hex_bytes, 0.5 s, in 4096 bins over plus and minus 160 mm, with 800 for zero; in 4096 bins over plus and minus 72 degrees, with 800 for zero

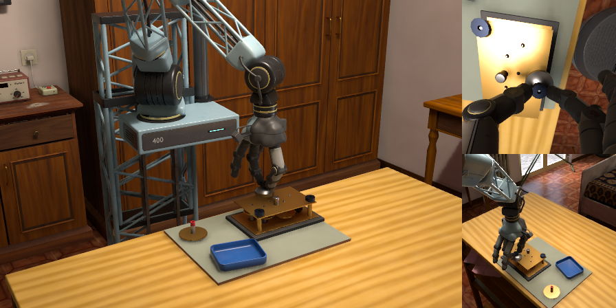R 82 593 1388, 1 100 0, -57 0 82, 18, tips 0 -22 176, 30 94 177, 0 20 178, -30 94 177. Camera 699, 0 35 94, 100 1 0

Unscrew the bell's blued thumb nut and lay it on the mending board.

80080480A803801935DB080078D81380080080080089B828800800800
